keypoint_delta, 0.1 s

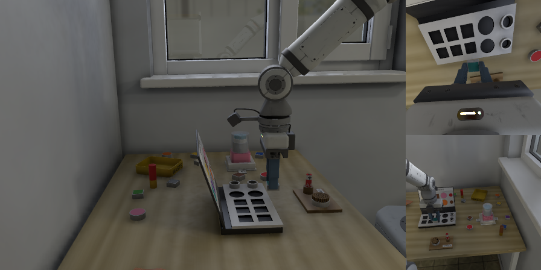R 152 304 739, 1 100 1, 5 -1 100, 27. Base. Camera 377, -1 25 97, 100 2 0

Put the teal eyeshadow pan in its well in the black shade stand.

R480500449502500504496501495
